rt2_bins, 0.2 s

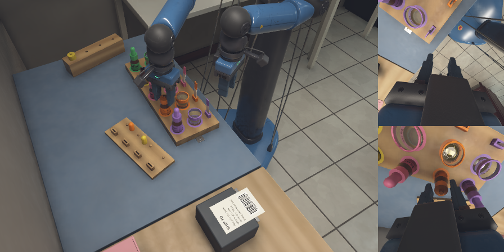R 424 136 90, 0 -1 -100, -51 86 -1, 39. L 260 239 144, 0 0 -100, -88 -48 0, 35. Base. Camera 695 777 792, -31 -55 -77, -87 49 0

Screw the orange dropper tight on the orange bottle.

0 128 128 128 128 128 128 216 128 128 128 128 128 128 160 128 128 128
